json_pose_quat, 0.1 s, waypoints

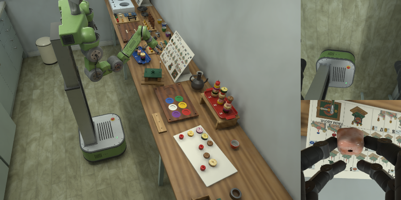R 597 -21 1135, 56 14 -82, -26 97 -1, 30, tips 18 -23 146, 18 22 146, -18 16 144, -18 -15 145. L 95 751 1008, 0 0 -100, 100 10 0, 126, tips 18 74 147, 18 -74 147, -18 -74 147, -18 74 147. Base. Camera 90 -1504 2141, 20 68 -71, 96 -28 0
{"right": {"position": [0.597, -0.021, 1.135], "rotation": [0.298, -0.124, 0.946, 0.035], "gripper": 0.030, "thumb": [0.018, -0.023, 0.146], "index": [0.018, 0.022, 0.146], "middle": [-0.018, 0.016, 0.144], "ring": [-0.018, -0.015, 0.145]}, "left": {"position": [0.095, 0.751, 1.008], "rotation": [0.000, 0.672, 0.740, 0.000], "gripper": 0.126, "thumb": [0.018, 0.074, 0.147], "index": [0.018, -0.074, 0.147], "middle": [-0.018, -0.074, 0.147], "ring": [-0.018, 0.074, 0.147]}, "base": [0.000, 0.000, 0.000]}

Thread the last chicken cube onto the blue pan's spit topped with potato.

{"right": {"position": [0.598, -0.021, 1.135], "gripper": 0.015, "thumb": [0.018, -0.018, 0.145], "index": [0.018, 0.015, 0.143]}, "left": {"position": [0.095, 0.750, 1.008], "rotation": [0.002, 0.673, 0.739, 0.001]}, "base": [-0.005, 0.063, -0.002]}
